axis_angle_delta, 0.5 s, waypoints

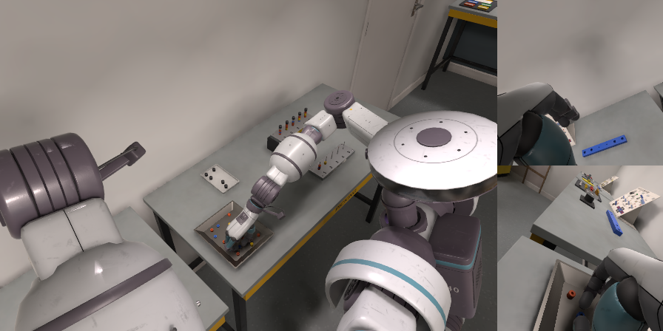R 551 47 6, 4 9 -100, 37 92 10, 3, tips 24 41 133, 27 75 135, 9 54 93. L 502 515 675, 0 0 -100, -100 0 0, 119, tips 21 14 152, 30 -130 154, 6 -130 154. Base. Camera 100 610 1130, 41 -59 -70, -83 -56 -2

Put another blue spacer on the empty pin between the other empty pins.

right position: 0.0 0.0 -0.1; gripper: 0.0; thumb: 0.0 0.5 0.0; index: 0.1 -0.5 0.0; middle: 0.0 0.0 0.0
left position: 0.0 0.0 0.0
base: 0.0 0.0 0.0
